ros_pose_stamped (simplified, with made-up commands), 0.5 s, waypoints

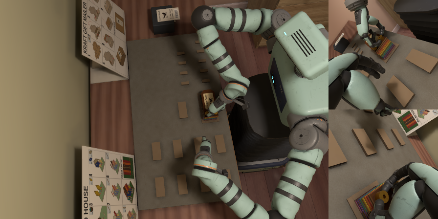R 345 25 69, -9 -3 -100, 94 32 -9, 7, tips 14 25 90, 15 52 92, 6 38 53. L 424 203 114, 0 0 -100, 20 98 0, 71, tips 13 2 104, 18 -81 105, 3 -81 105. Base. Camera 561 431 1248, 1 -36 -93, -99 11 -5
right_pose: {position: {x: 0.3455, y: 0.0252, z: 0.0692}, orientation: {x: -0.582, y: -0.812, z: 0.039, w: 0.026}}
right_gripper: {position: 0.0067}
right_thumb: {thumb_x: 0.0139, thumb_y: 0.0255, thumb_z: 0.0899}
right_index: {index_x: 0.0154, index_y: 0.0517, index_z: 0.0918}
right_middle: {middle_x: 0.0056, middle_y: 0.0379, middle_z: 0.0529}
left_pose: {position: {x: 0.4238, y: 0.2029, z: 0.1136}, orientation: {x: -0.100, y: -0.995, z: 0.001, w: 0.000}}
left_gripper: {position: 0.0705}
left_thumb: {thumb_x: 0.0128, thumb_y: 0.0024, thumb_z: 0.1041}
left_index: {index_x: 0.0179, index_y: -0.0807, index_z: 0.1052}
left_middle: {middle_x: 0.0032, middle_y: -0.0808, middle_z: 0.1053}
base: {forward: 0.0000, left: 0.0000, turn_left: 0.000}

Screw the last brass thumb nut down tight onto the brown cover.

right_pose: {position: {x: 0.3462, y: 0.0246, z: 0.0696}, orientation: {x: -0.219, y: -0.974, z: 0.050, w: 0.012}}
right_gripper: {position: 0.0117}
right_thumb: {thumb_x: 0.0131, thumb_y: 0.0220, thumb_z: 0.0903}
right_index: {index_x: 0.0153, index_y: 0.0552, index_z: 0.0921}
right_middle: {middle_x: 0.0056, middle_y: 0.0374, middle_z: 0.0531}
left_pose: {position: {x: 0.4239, y: 0.2025, z: 0.1137}, orientation: {x: -0.100, y: -0.995, z: 0.001, w: 0.000}}
left_gripper: {position: 0.0710}
left_thumb: {thumb_x: 0.0130, thumb_y: 0.0028, thumb_z: 0.1041}
left_index: {index_x: 0.0178, index_y: -0.0809, index_z: 0.1051}
left_middle: {middle_x: 0.0033, middle_y: -0.0813, middle_z: 0.1053}
base: {forward: 0.0001, left: 0.0001, turn_left: 0.000}
